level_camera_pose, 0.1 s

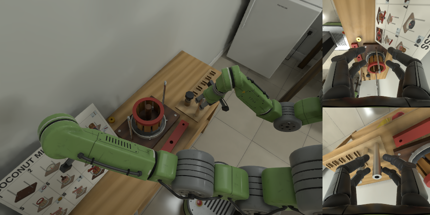R 247 770 526, -13 97 23, -87 0 -49, 29, tips 18 -23 147, 18 23 146, -18 23 147, -18 -23 146. L -168 635 240, 8 96 26, -79 -10 60, 50, tips 19 33 147, 18 -33 146, -18 -32 147, -18 33 146. Base. Camera 928, 4 84 54, 100 -5 0
R562693382487597523413500451029t500500500i500500500m500500500r500500500 L458659310508596526421490560050t500500500i500500500m500500500r500500500 B500500500

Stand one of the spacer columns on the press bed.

R562694381487597523413500451029
